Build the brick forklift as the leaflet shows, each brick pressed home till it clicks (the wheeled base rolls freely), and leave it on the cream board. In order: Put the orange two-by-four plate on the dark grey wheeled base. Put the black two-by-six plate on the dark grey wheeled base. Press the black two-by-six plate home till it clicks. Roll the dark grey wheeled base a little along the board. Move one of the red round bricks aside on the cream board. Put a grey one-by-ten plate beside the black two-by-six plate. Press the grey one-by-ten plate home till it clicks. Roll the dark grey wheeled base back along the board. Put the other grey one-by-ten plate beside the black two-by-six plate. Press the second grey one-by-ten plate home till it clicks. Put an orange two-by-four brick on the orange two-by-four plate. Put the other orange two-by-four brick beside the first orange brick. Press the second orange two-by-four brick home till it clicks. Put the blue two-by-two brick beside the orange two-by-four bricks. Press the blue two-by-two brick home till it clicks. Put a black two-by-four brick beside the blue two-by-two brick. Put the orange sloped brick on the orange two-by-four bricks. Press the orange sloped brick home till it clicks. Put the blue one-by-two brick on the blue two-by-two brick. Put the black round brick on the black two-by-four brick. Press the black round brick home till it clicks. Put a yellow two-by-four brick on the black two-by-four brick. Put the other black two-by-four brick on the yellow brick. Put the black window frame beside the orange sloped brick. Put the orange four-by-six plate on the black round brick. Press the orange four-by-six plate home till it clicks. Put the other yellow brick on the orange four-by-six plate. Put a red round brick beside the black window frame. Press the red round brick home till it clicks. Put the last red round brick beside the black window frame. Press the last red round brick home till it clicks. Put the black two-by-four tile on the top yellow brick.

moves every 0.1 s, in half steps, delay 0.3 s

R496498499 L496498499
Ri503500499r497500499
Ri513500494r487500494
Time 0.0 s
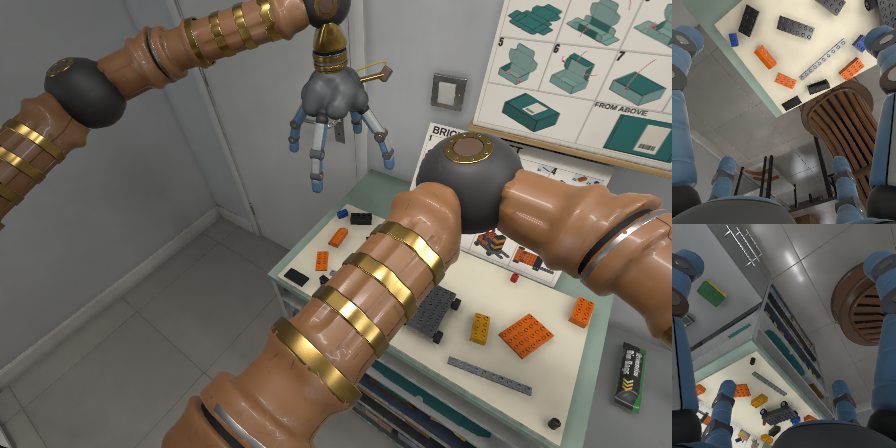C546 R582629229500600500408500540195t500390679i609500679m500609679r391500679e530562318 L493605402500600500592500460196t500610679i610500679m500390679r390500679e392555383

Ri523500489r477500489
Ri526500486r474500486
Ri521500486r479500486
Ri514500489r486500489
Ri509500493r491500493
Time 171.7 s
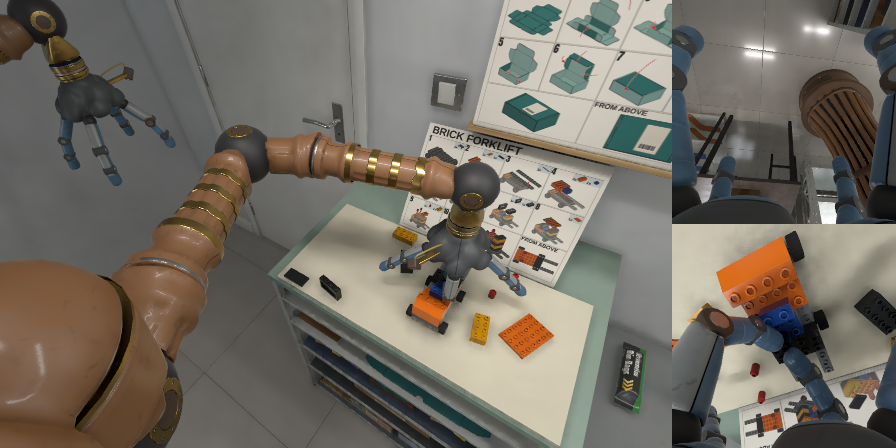C546 R550668358500600500529500596008t500486663i646500658m500513661r354500657e449589382 L364606421500600500596500528196t500610679i610500679m500390679r390500679e298555341

R499492498t500501499i499500501m500498498r501500501
Rt500499500i505500496m500500499r496500496
R499496498m500501500
Rt500498500m500502500r496500497
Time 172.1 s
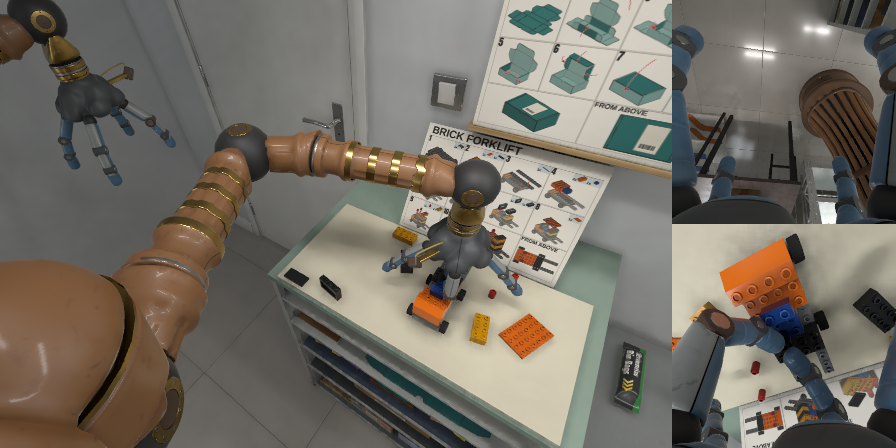C546 R550667358500600500529500596006t500487662i638500664m500513662r362500664e449588382 L364606421500600500596500528196t500610679i610500679m500390679r390500679e298555341

Rt500494500m500506501r497500498
Ri502500498r498500498
Rm500505501r499500499
Rr498500498
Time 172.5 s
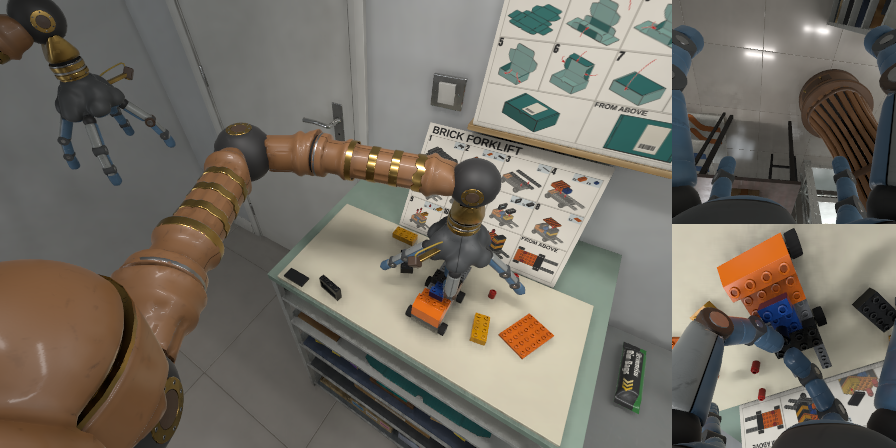C546 R550666358500600500529500596011t500484662i644500660m500515661r355500659e449588382 L364606421500600500596500528196t500610679i610500679m500390679r390500679e298555341

Ri503500497r495500496
hold
Rr498500498
hold
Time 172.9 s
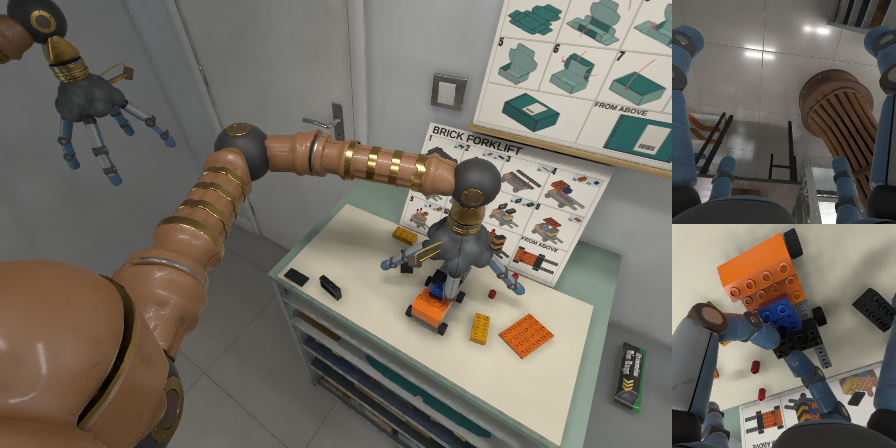C546 R550666358500600500529500596020t500480662i643500660m500520662r356500660e449588382 L364606421500600500596500528196t500610679i610500679m500390679r390500679e298555341

hold
R499492498
R497484495t500502500i503500497m500498500e494506500
R495478494t500504500m500496500e494504500
R495480494500502500500m500496500e491494502
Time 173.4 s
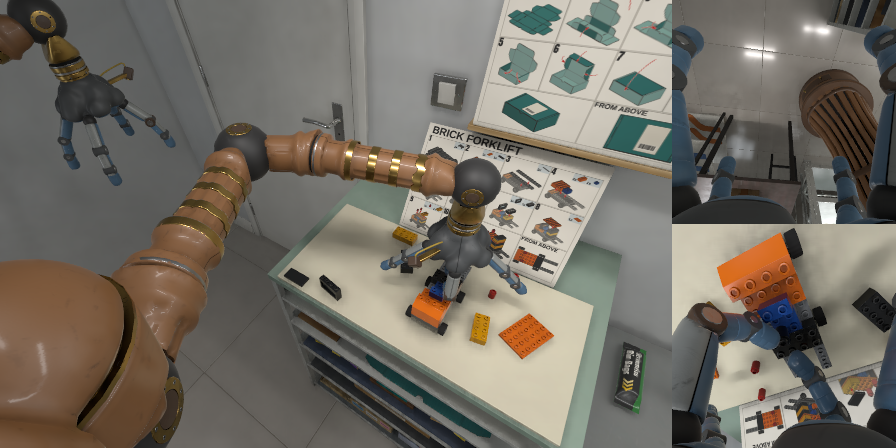C546 R550666358500600500529500596020t500480662i643500660m500520662r354500658e449588382 L364606421500600500596500528196t500610679i610500679m500390679r390500679e298555341

R497492497i503500497m500498500
R497504497t500502499i502500498m500496498r501500501
Rt500501500i503500497m500498500r500500499
Rt500502499i503500497m500497498r501500501
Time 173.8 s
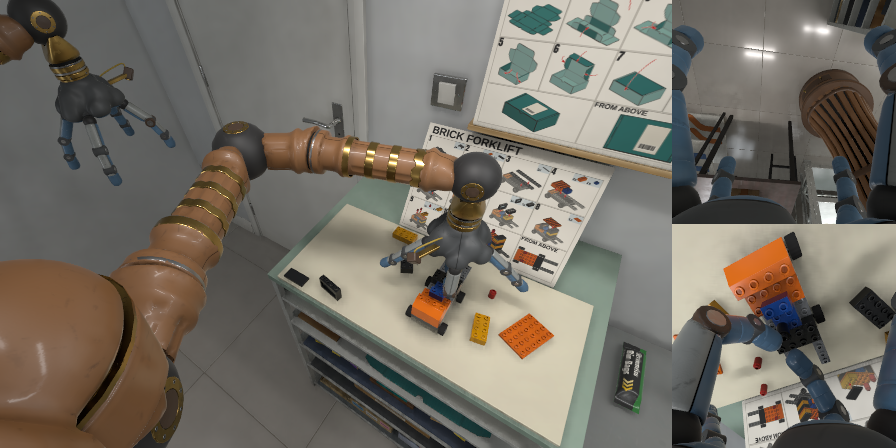C546 R549663358500600500529500596012t500484662i643500661m500516663r354500658e448587382 L363606421500600500596500528196t500610679i610500679m500390679r390500679e298555341

Rt500505497i500500499m500493495r506500505
Rt500500501i504500496m500499500r499500500
R499498498t500502499i503500497m500496498r503500502
R501504498t500499501i507500494m500502502r497500497
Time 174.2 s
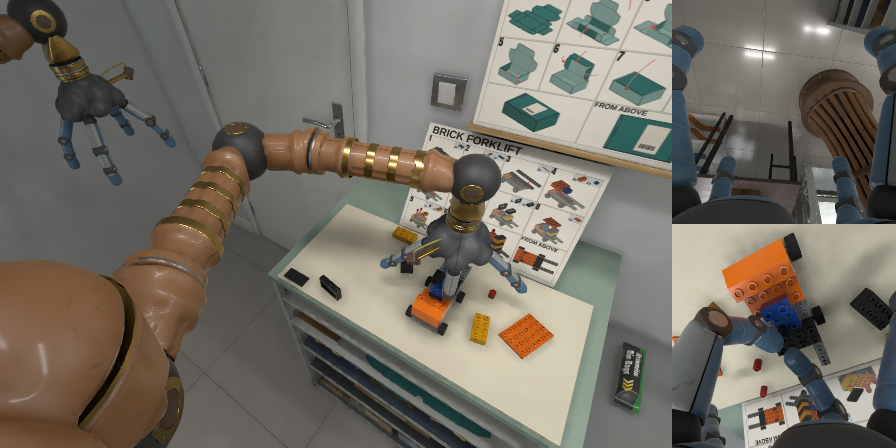C546 R549664358500600500529500596006t500487661i640500662m500512660r356500659e448588382 L364606421500600500596500528196t500610679i610500679m500390679r390500679e298555341

R501510498t500499502i507500494m500503503r497500497
R501512496
R499510498t500499501r498500499
R499510498
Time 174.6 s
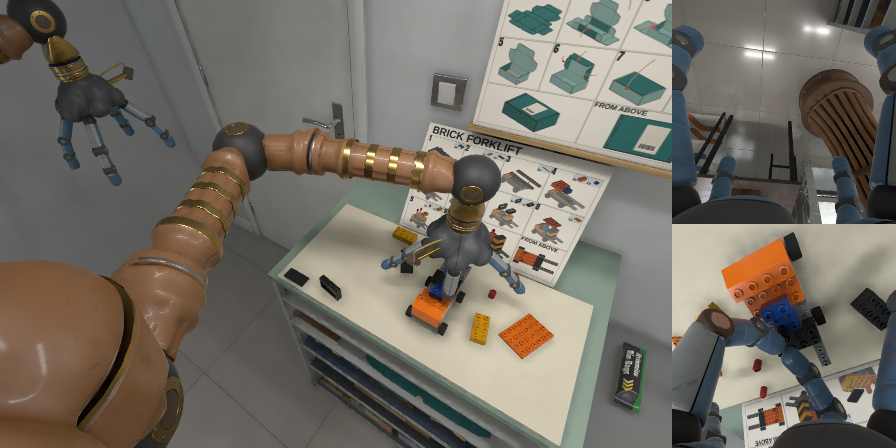C546 R549665358500600500529500596005t500487662i642500661m500512661r356500659e449589382 L364606421500600500596500528196t500610679i610500679m500390679r390500679e298555341

R499510498
R499512496
R499514498t500499501
R499512498t500499502
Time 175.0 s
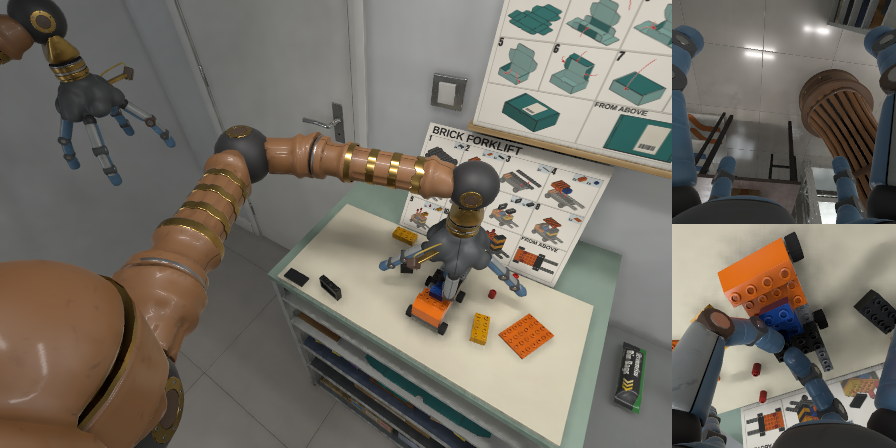C546 R549668358500600500529500596007t500487662i646500658m500513662r354500657e449590382 L363606421500600500596500528196t500610679i610500679m500390679r390500679e298555341

Rt500498502
R499504498t500500501i499500501m500499500r502500501
R499498498t500501500i496500503m500498499r505500504
R499494498i494500505r507500506
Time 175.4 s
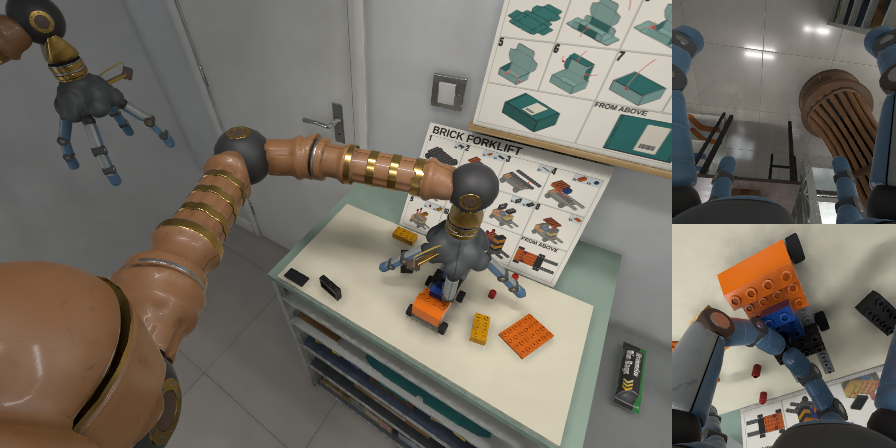C546 R549668358500600500529500596005t500488660i646500658m500512660r354500657e449590382 L363606420500600500596500528196t500610679i610500679m500390679r390500679e298555341

R497490497i494500505r508500506
R497488495i492500506m500498499r508500506
R499490496i495500504r504500503
R499494498t500499501i502500498m500501501r496500497
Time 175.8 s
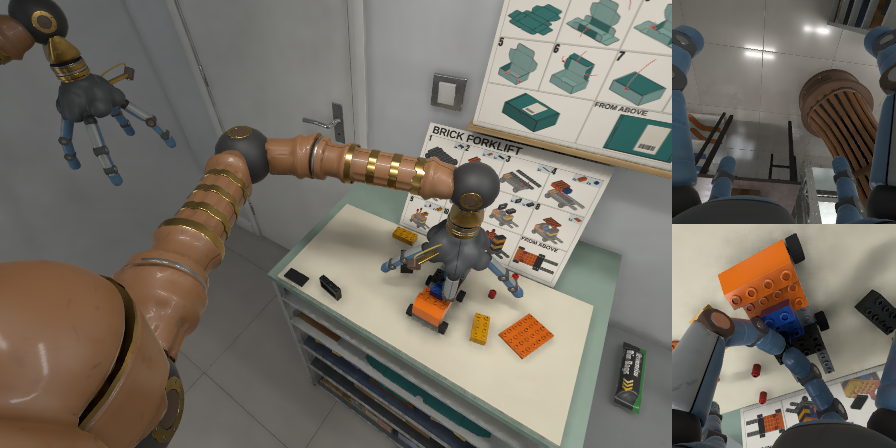C546 R549667358500600500529500596004t500488661i639500663m500511660r363500664e449590382 L364606421500600500596500528196t500610679i610500679m500390679r390500679e298555341

Rt500495501i508500493m500506502r491500493
Rt500493502i509500493m500509503r491500493
Rt500494501r494500495
Ri503500497
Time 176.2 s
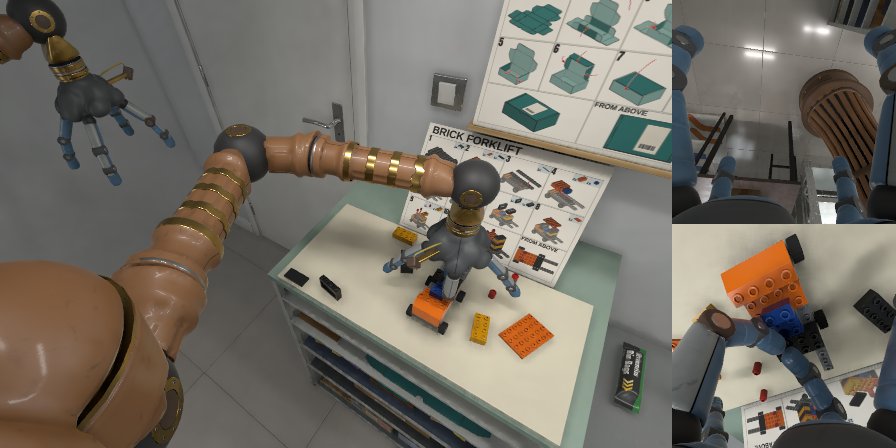C546 R549666358500600500529500596006t500487661i639500663m500512661r361500663e449589382 L364605421500600500596500528196t500610679i610500679m500390679r390500679e298555341

Ri501500499r499500499
Rm500501500r499500499
hold
hold
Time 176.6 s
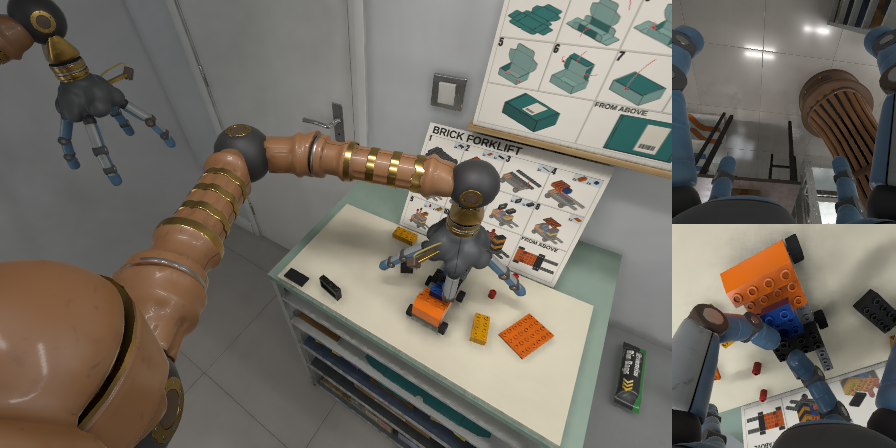C546 R549666358500600500529500596019t500481662i645500658m500519663r355500658e449589382 L364606421500600500596500528196t500610679i610500679m500390679r390500679e298555341

R499490498
R499484498t500502500m500497500
R497480497t500504500m500495500
R495480496t500504500
R497490497t500501500m500498499
R497504497t500503498i496500503m500494496r503500503
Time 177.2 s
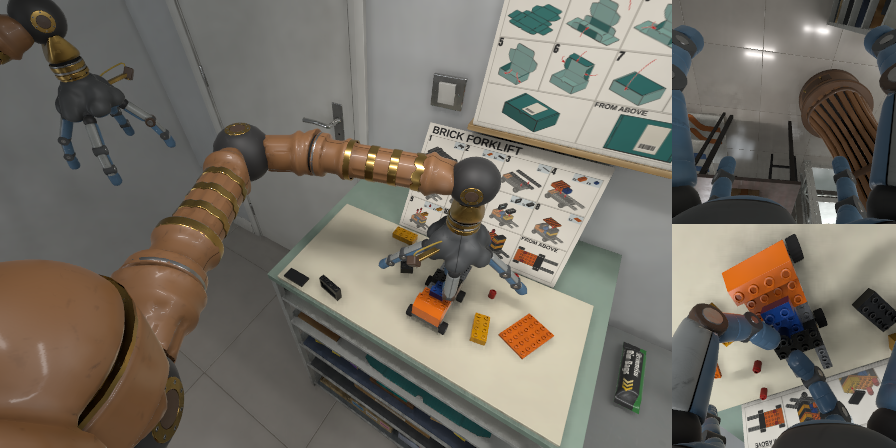C546 R549664358500600500529500596017t500482662i646500657m500518663r354500658e449587382 L364606421500600500596500528196t500610679i610500679m500390679r390500679e298555341

Rt500501500i499500500m500499499r499500500
Rt500503498i497500502m500495497r503500503
Rt500505497i495500505m500492495r505500504
Rt500506495i493500505m500490493r509500508
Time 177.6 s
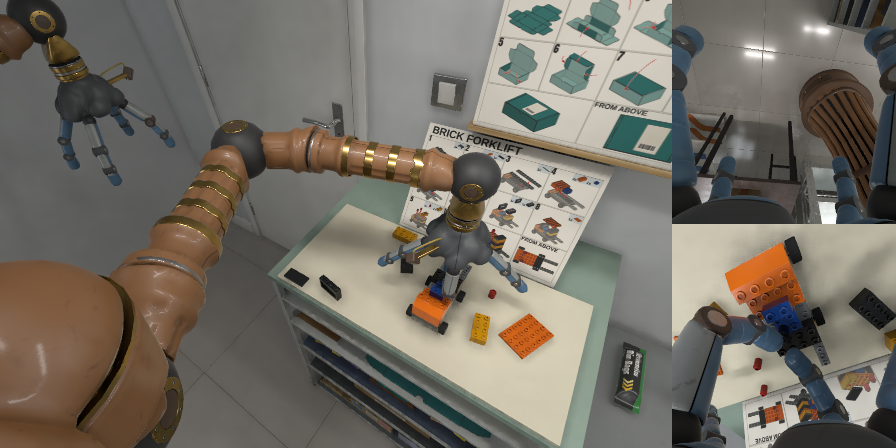C546 R549664358500600500529500596008t500486661i644500659m500513661r355500658e448587382 L363606421500600500596500528196t500610679i610500679m500390679r390500679e298555341

R499500498t500498502i503500498m500503503r497500497
R501504496t500496504i506500495m500507506
R503510497
R501512498i502500498
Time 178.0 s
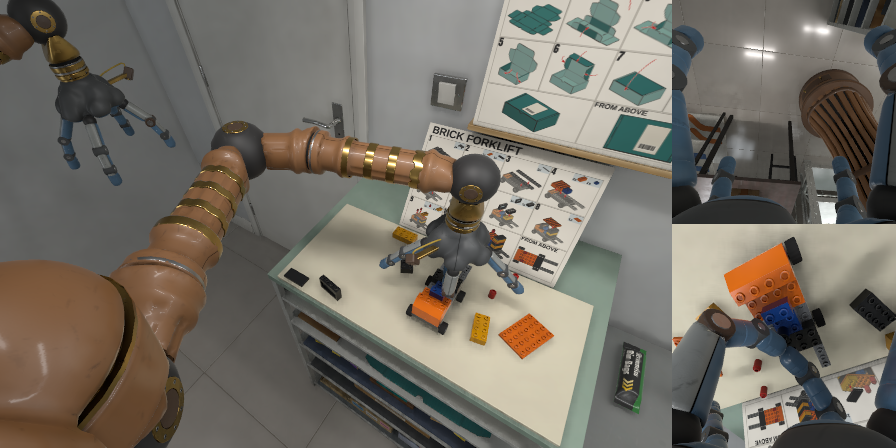C546 R549664358500600500529500596000t500489659i639500663m500507657r361500663e448587382 L364606421500600500596500528196t500610679i610500679m500390679r390500679e298555341

R499510498
R499508498
R499508496i503500497
R499508496
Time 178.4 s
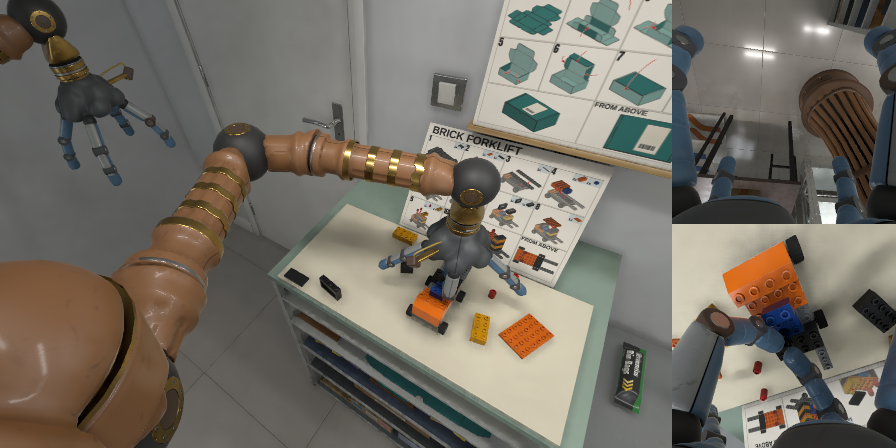C546 R549666358500600500529500596008t500486663i645500658m500513663r355500658e449589382 L364606421500600500596500528196t500610679i610500679m500390679r390500679e298555341

R499510498
R501512498t500501500m499502502
R499514498
R499516498i502500498
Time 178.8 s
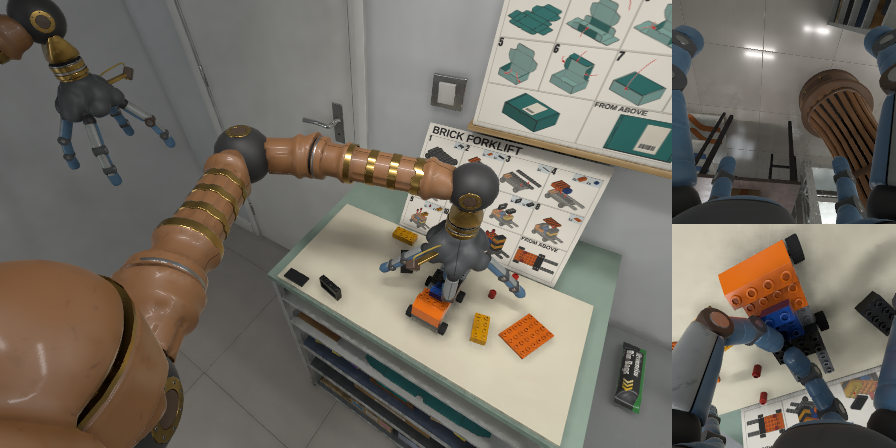C546 R549668358500600500529500596007t500486663i644500660m501512661r354500658e449590382 L363605421500600500596500528196t500610679i610500679m500390679r390500679e298555341

R499514498t500502499i501500499m499499500r502500502
R499506498t500502498i498500502m499497499r507500506
R499500498i497500503m499497500r508500506
R499494498i497500502r507500506
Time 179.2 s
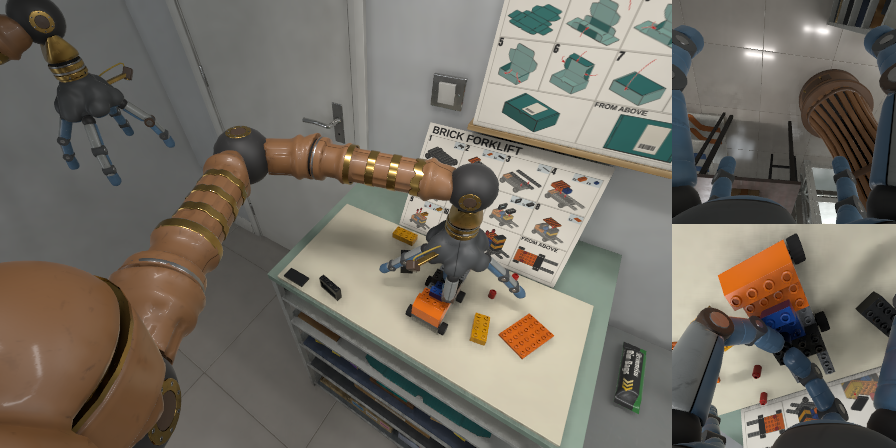C546 R549668358500600500529500596007t500486662i643500660m501513660r354500658e449590382 L363606420500600500596500528196t500610679i610500679m500390679r390500679e298555341

R497490495i498500502r507500505
R497488495t500503498i498500502
R497488497t500502499i497500502r502500501
R499492498t500499501i501500499m500502500r495500496
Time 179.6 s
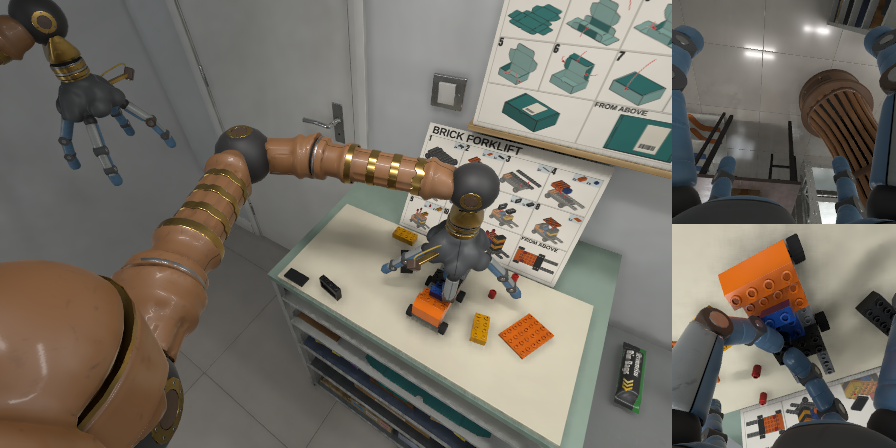C546 R549668358500600500529500596007t500486662i639500663m501512661r362500664e449589382 L364606421500600500596500528196t500610679i610500679m500390679r390500679e298555341

Rt500494502i505500496m500506502r491500493
Rt500493502i506500495m500509502r491500493
Ri505500496m500507502r493500494
Ri506500494
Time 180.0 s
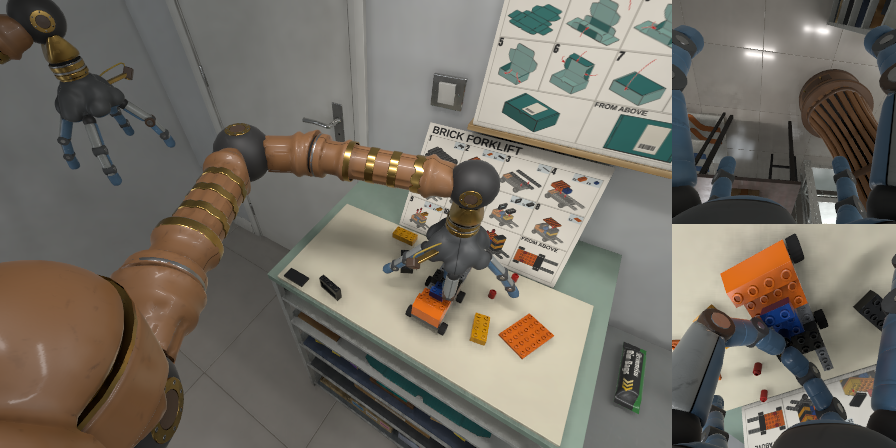C546 R549666357500600500529500596004t500487661i635500667m500511660r364500665e449588382 L363605421500600500596500528196t500610679i610500679m500390679r390500679e298555341

Rt500499500r497500498
hold
Ri503500497
Ri503500497
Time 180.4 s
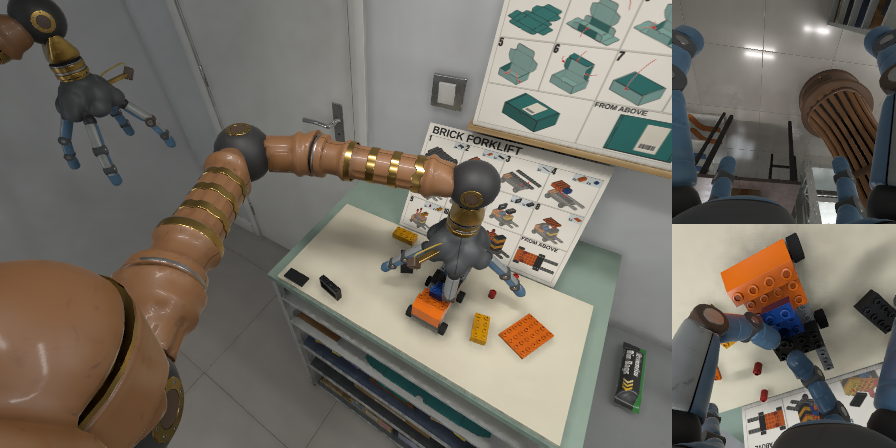C546 R549666357500600500529500596019t500481663i642500661m500519663r355500658e449588382 L364606421500600500596500528196t500610679i610500679m500390679r390500679e298555341

Ri503500497
R499496498i503500497
R499488498500498500500i503500498
R502480494500496500500i504500497
R511478482500486500500i505500496e515502498
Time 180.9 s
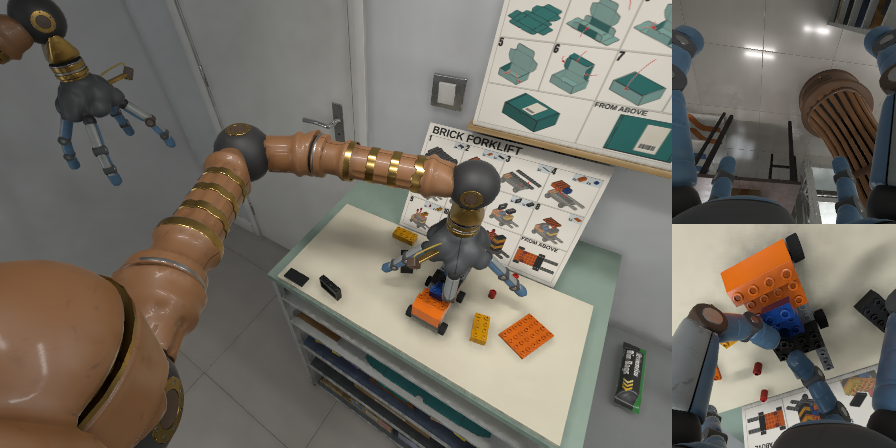C546 R549666357500600500529500596019t500481663i638500664m500519663r354500658e449588382 L364606421500600500596500528196t500610679i610500679m500390679r390500679e298555341

R522482467500472500500t500497500i505500495m500503500
R532488453502460501500t500495500i504500496m500505500
R541496445502450501500i504500496
R544504442501446498500
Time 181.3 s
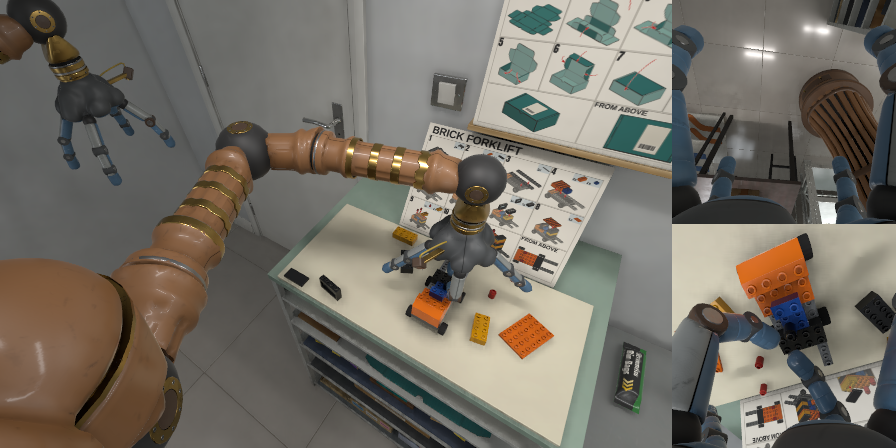C546 R552662354500600500518500598020t500480663i643500661m500520663r354500658e452588381 L363605421500600500596500528196t500610679i610500679m500390679r390500679e298555341

R542514441501448498500
R532530453500460500500
R522544467500472500500
R509538482499486498500i505500496
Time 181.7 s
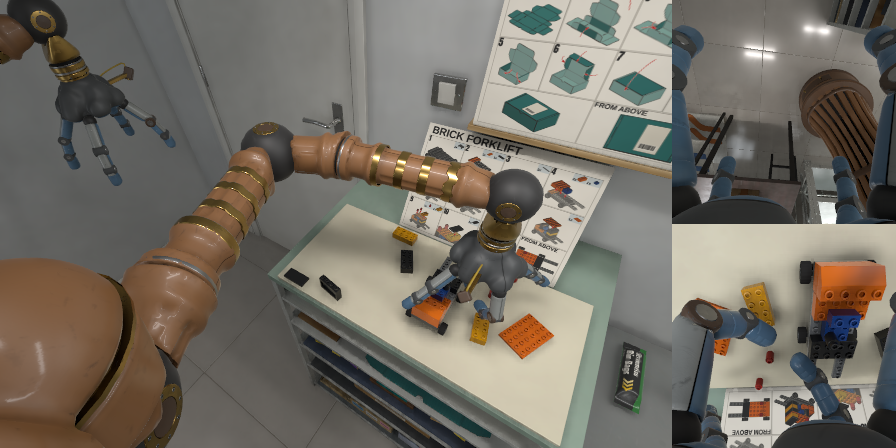C546 R562664342500600501478499598029t500476663i642500661m500524663r354500658e465589379 L364606421500600500596500528196t500610679i610500679m500390679r390500679e298555341

R502524492499496498500
R499510498i503500497
hold
hold
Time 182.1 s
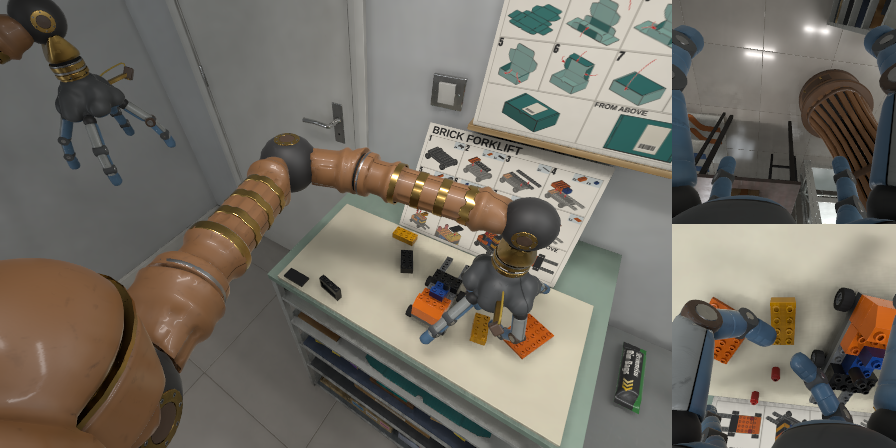C546 R565672338500600500465500594029t500476663i645500658m500524663r354500658e470594378 L364606421500600500596500528196t500610679i610500679m500390679r390500679e298555341

R499508498
R499520496
R501528496
R499528498
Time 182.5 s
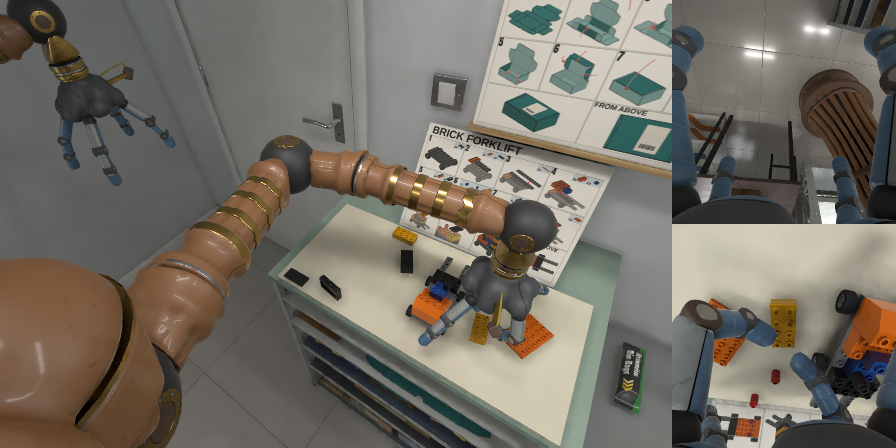C546 R565673338500600500465500594029t500476663i646500657m500524663r354500658e470595378 L364606421500600500596500528196t500610679i610500679m500390679r390500679e298555341

R499522498
R499514498
R499510498
R499506498
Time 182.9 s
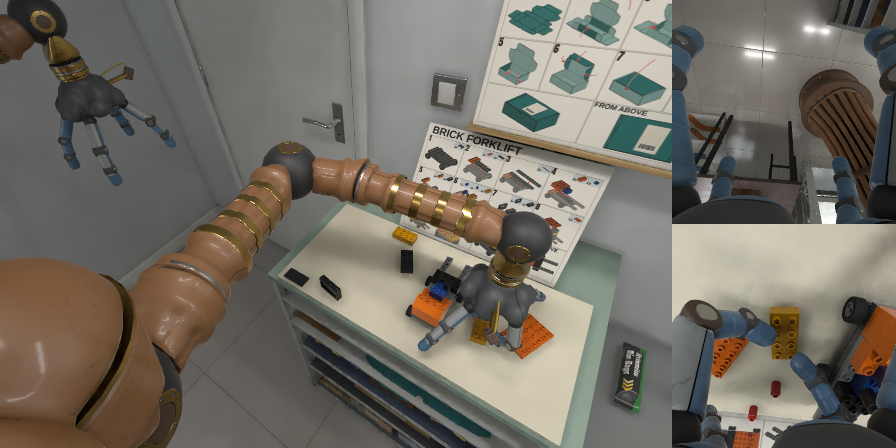C546 R565679338500600500465500594029t500476663i646500657m500524663r354500658e470598377 L364606421500600500596500528196t500610679i610500679m500390679r390500679e298555341

hold
hold
Rt500503500m500498500
Rt500505500m500495500
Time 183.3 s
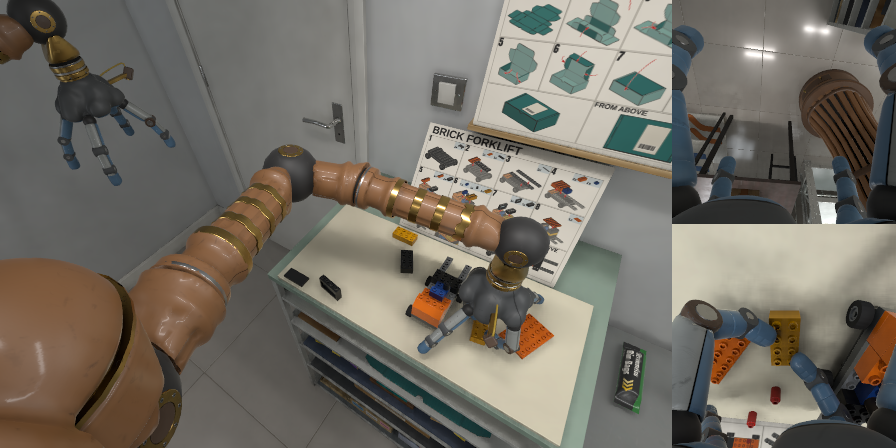C546 R565681338500600500465500594029t500476663i646500657m500524663r354500658e470599377 L364606421500600500596500528196t500610679i610500679m500390679r390500679e298555341

Rt500505500
Rt500500499m500499500
Rt500502498i496500503m500497497r502500502
Ri493500506r505500504
Rt500504498i493500506m500496497r506500505
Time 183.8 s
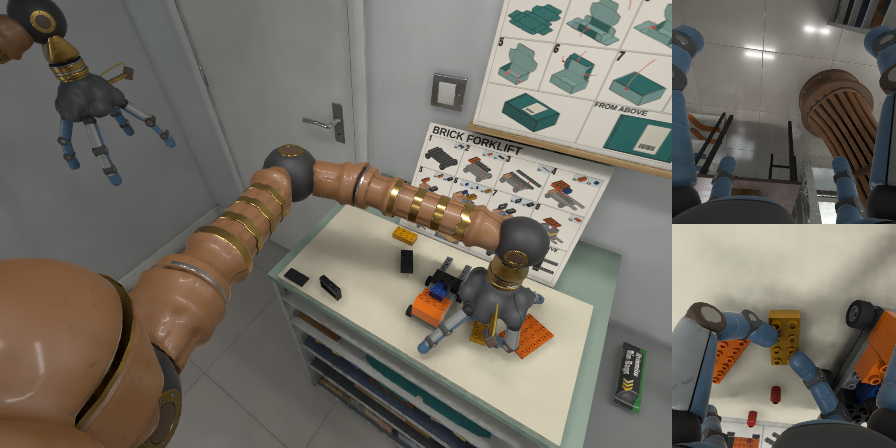C546 R565681338500600500465500594025t500478664i646500657m500523664r354500658e470599377 L363606421500600500596500528196t500610679i610500679m500390679r390500679e298555341

Ri494500505r505500504
Ri492500506r506500505
Rr506500504
hold
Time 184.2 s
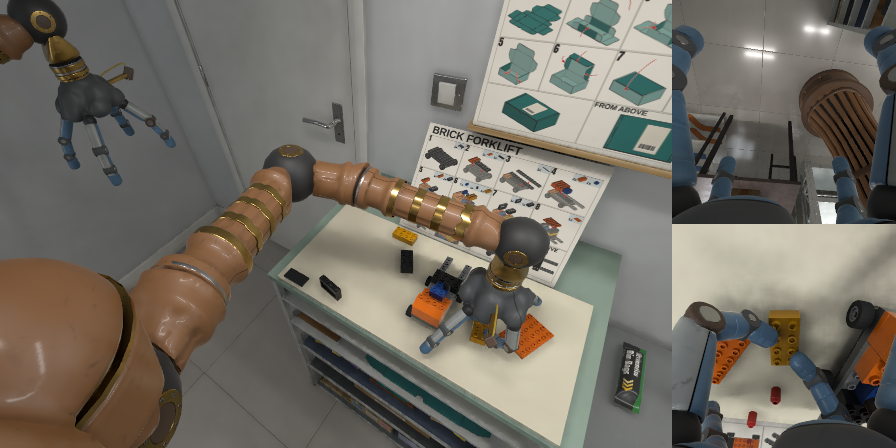C546 R565681337500600500465500594025t500478663i639500663m500523663r360500662e470599377 L364606421500600500596500528196t500610679i610500679m500390679r390500679e298555341

R498496499
R498488499i498500501r503500502e498500501
R499474498e495496503
R499452498e497482503
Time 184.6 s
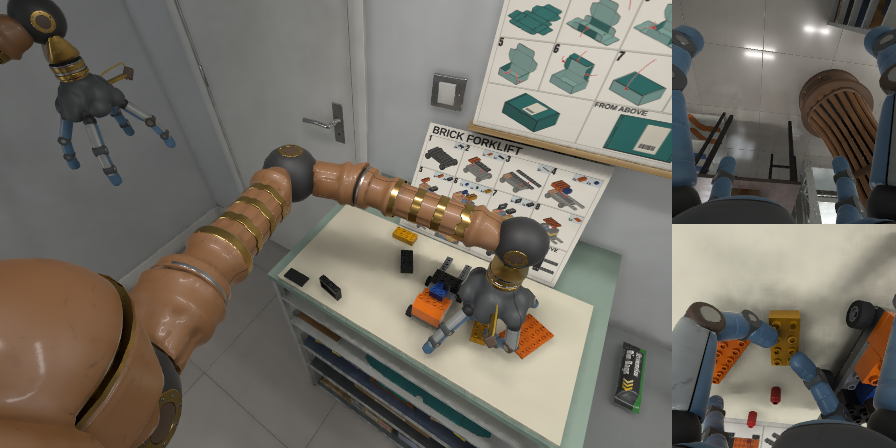C546 R565681338500600500465500594025t500478663i633500668m500523663r366500667e470599377 L364606421500600500596500528196t500610679i610500679m500390679r390500679e298555341

R498432501502494501500e496466505
R491424510502478501500e485464508
R486426521500462500500e474470509
R480440534500450500500
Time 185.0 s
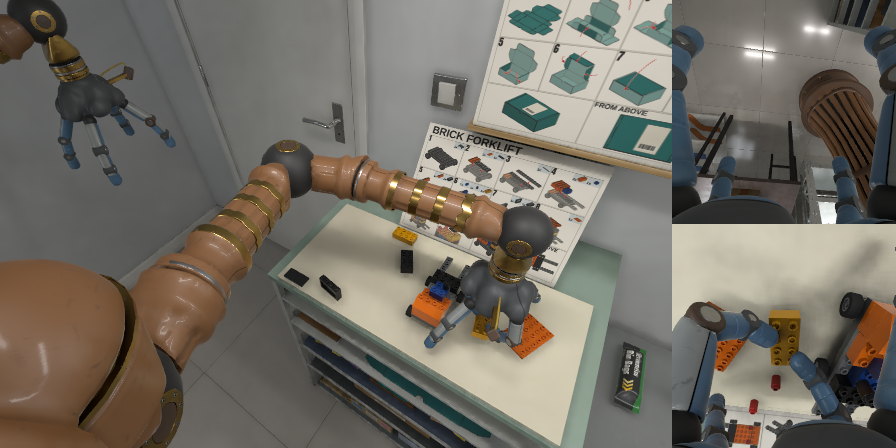C546 R565672338500600500463500593025t500478663i631500669m500523663r368500668e469594378 L364606421500600500596500528196t500610679i610500679m500390679r390500679e298555341

R476460539499440502500
R476478541499436502500
R476490541500434500500
R476494541500434500500
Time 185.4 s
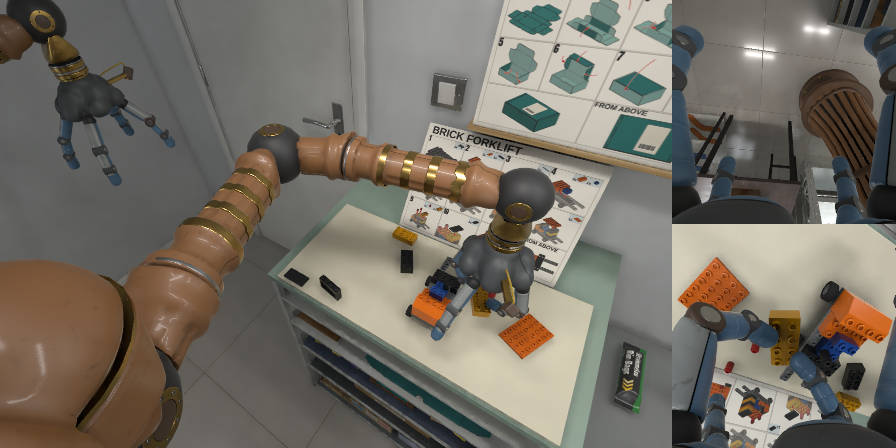C546 R561659345500600500432500573025t500478663i631500669m500523663r368500669e463588380 L363606421500600500596500528196t500610679i610500679m500390679r390500679e298555341

R476496541500436500500
R476498539500438500500e465510504
R477498537502440499500e468512503
R480498532502450501500
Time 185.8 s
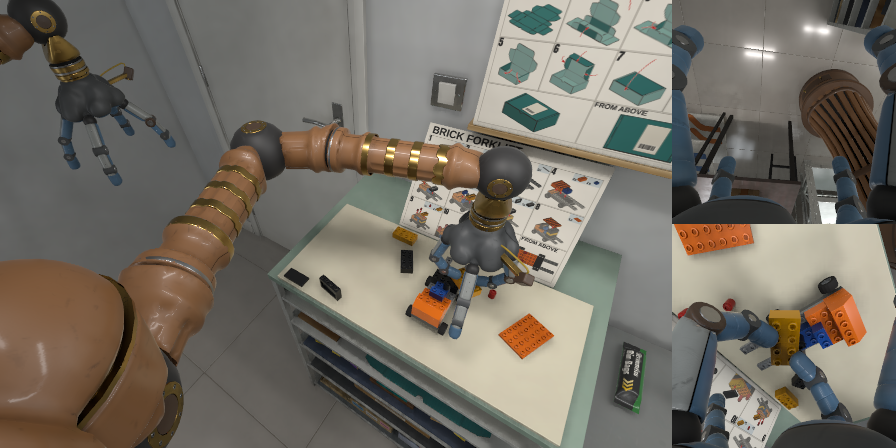C546 R556658355500600500405500531025t500478663i631500669m500523663r368500669e455587381 L364606421500600500596500528196t500610679i610500679m500390679r390500679e298555341

R485500523500462500500
R490506514500476500500
R494506507502488501500
R498504499502496501500
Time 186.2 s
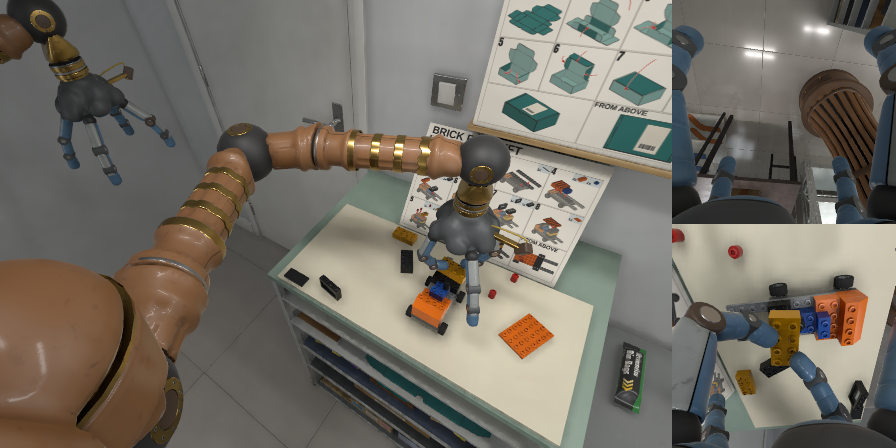C546 R551658363500600500401500489025t500478663i631500669m500523663r369500669e450589382 L364606421500600500596500528196t500610679i610500679m500390679r390500679e298555341

R499500498
hold
hold
R501508498
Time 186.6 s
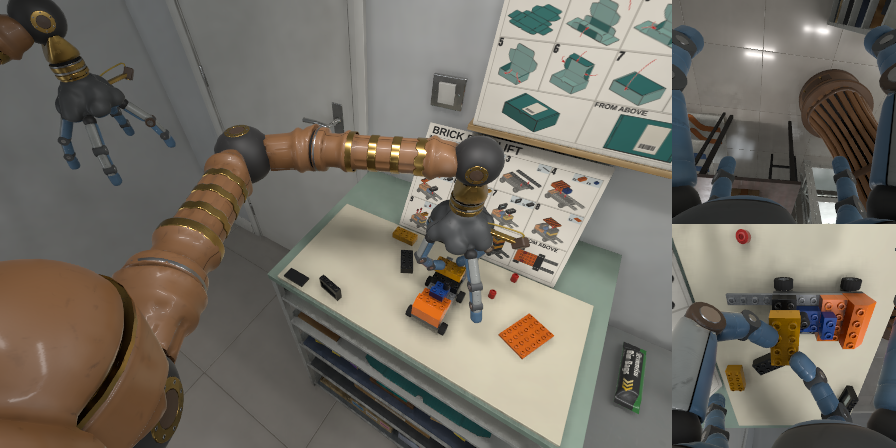C546 R551659364500600500401500486025t500478663i631500669m500523663r369500669e449589382 L364606421500600500596500528196t500610679i610500679m500390679r390500679e298555341

R502520499500498500500
R501522496
R497518495
R497512495
R497506495
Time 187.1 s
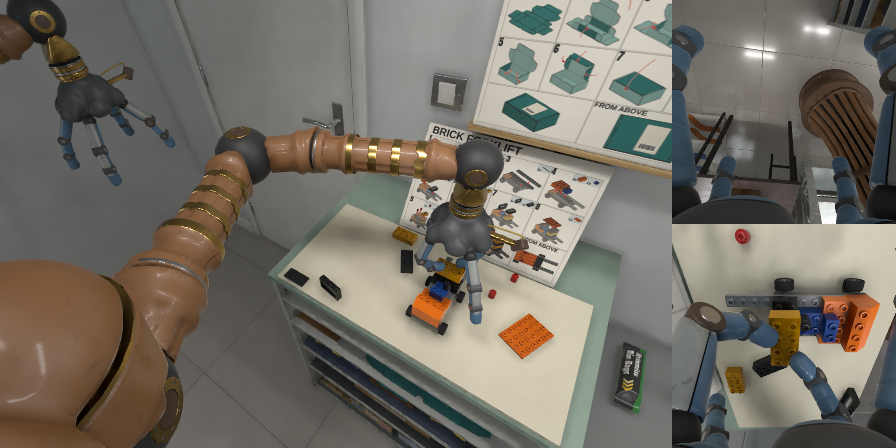C546 R551662364500600500401500485025t500478663i631500669m500523663r369500669e450591382 L363606421500600500596500528196t500610679i610500679m500390679r390500679e298555341

hold
hold
hold
R501498498
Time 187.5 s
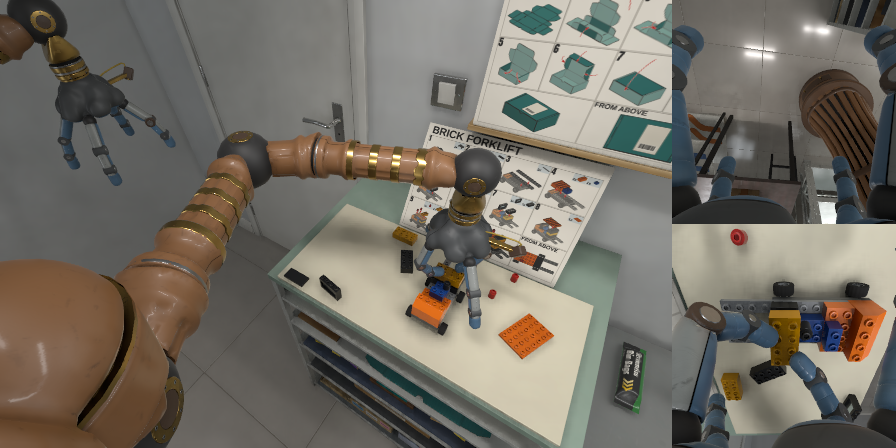C546 R551665363500600500401500485025t500478663i631500669m500523663r369500669e449592382 L363606421500600500596500528196t500610679i610500679m500390679r390500679e298555341

R501500498
R499502498
R497504497
R497506497
R499510498
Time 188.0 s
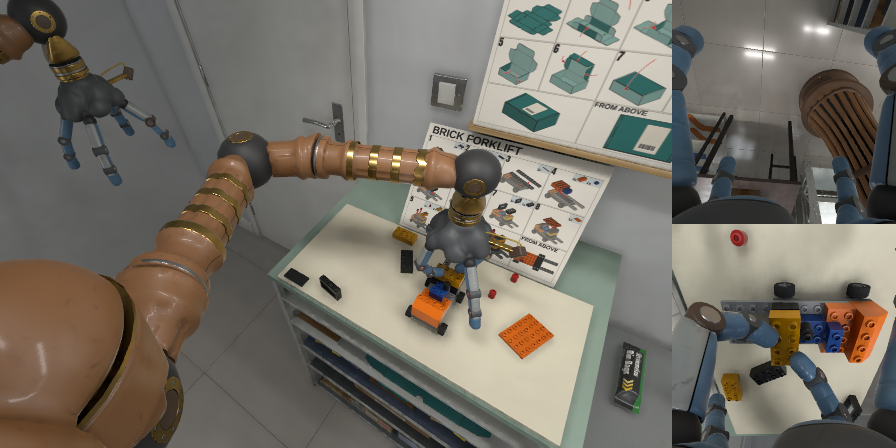C546 R551666363500600500401500485025t500478663i631500669m500523663r369500669e449593381 L364606421500600500596500528196t500610679i610500679m500390679r390500679e298555341

R499514498
R499518498
R499522498500500500500
R499526498
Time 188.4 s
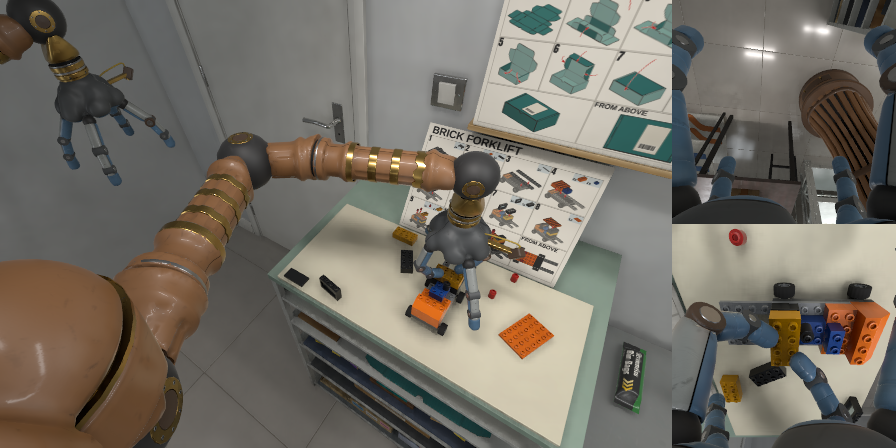C546 R551666363500600500401500485025t500478662i631500669m500523662r369500669e449593381 L363605420500600500596500528196t500610679i610500679m500390679r390500679e298555341

R499526498
R497528497
R497528497
R499528498
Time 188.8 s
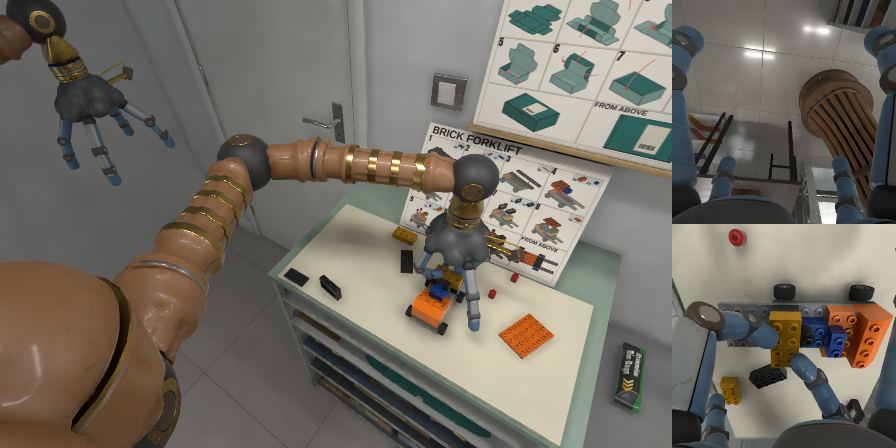C546 R551668364501600501401501485026t500478661i631500669m500524661r369500669e450594381 L363606420500600500596500528196t500610679i610500679m500390679r390500679e298555341

hold
hold
hold
hold
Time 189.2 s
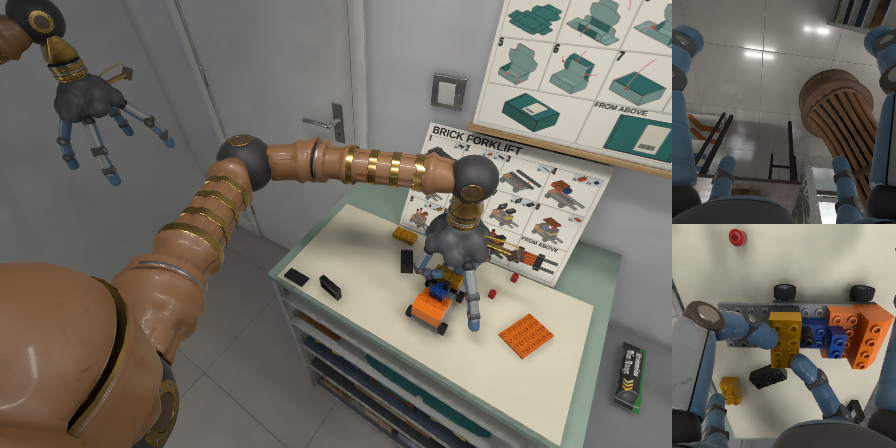C546 R552668364501600501401501485026t500478661i631500669m500524660r369500669e450594381 L363606420500600500596500528196t500610679i610500679m500390679r390500679e298555341

R497512495t500502501m500496501
R497498497t500501500m500498500
R499494498t500499499m500500499
R497492495t500499499m500502499
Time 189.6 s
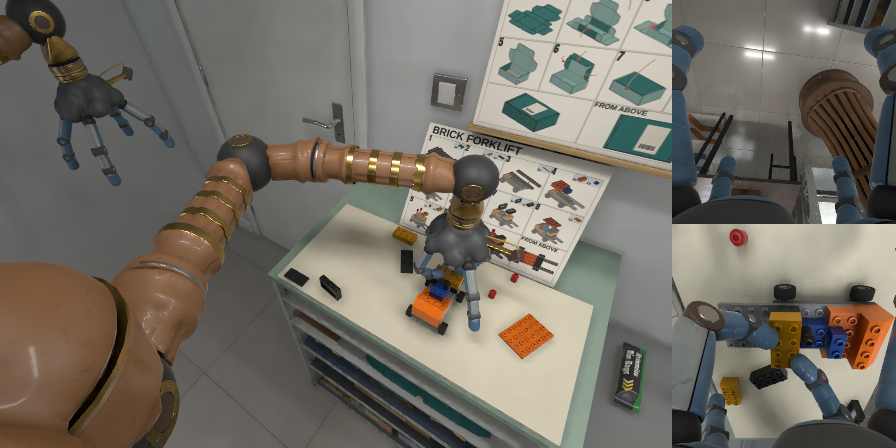C546 R551668364500600501401500485026t500478661i631500669m500524661r369500669e450594381 L363606420500600500596500528196t500610679i610500679m500390679r390500679e298555341

R495490494
Rt500499500m500501500
Rt500497501i506500496m500501501r494500496
R501498498t500496501i510500493r490500493
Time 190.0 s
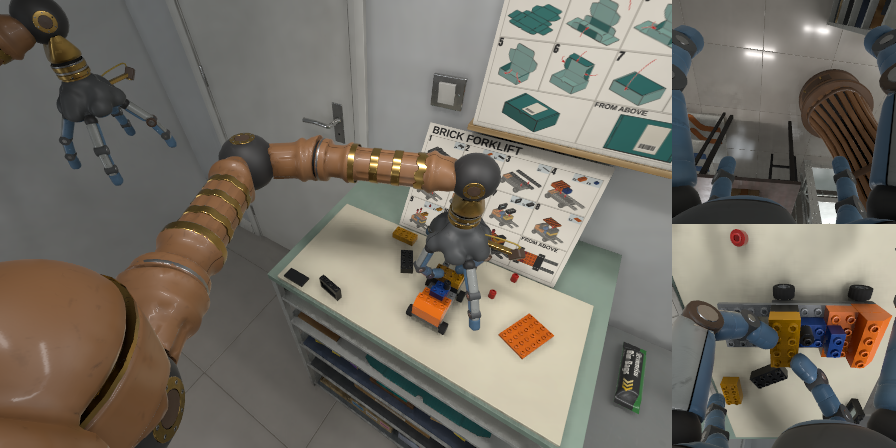C546 R552667364500600500401500485027t500478661i631500669m500525660r369500669e449593382 L364606421500600500596500528196t500610679i610500679m500390679r390500679e298555341

R501498498t500497502i511500492m500502502r489500492
Rt500498501i508500493r492500493
R499496498i505500495r495500496
R497488497i503500497r498500498
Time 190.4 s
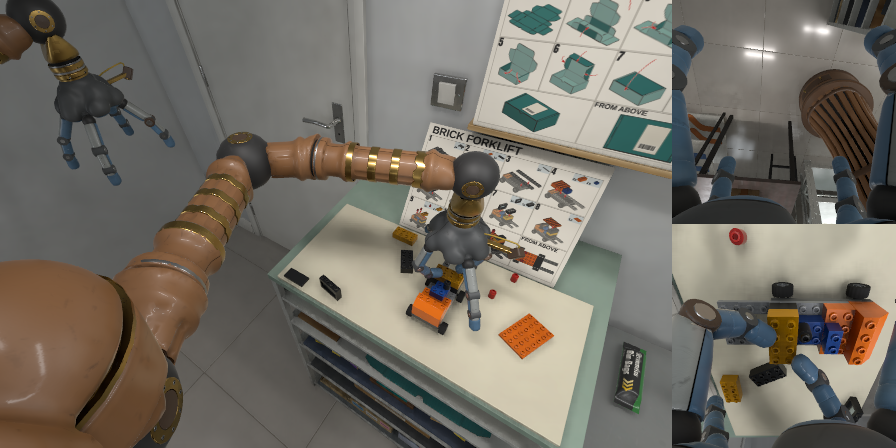C546 R551666364500600500401500485032t500474662i638500664m500526661r361500664e449593382 L363605421500600500596500528196t500610679i610500679m500390679r390500679e298555341

R496478499500502500500i503500498r495500496
R492472506502510501500
R486468513504522499500t500502500m500498500r498500498
R477474522504534499500t500501500i498500502m500498499
